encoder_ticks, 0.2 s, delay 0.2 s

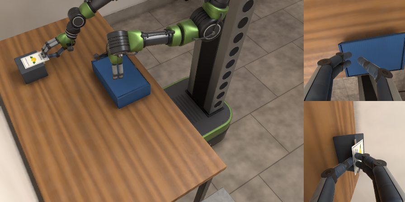R joints 8 20 47 7 -37 -12, 727 -284 76, 94 0 -34, 34 0 94, 0, tips 0 -8 146, 12 9 148, -12 9 148. L joints -10 12 88 40 -98 90, 529 70 165, 6 -1 -100, -26 -96 0, 13, tips 0 16 146, 12 -14 146, -12 -14 147. Torso joints 787. Base. Camera 857 865 1099, -32 -51 -80, -85 53 1
2138,2275,2580,2126,1629,1909,0,0,-8,146,12,9,148,-12,9,148,1934,2185,3044,2507,932,3071,13,0,16,146,12,-14,146,-12,-14,147,787,0,0,2048

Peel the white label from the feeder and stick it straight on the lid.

2139,2247,2645,2121,1591,1915,0,0,1,141,12,1,143,-12,-1,143,1934,2184,3046,2507,932,3072,14,0,16,145,12,-15,146,-12,-15,147,787,0,0,2048
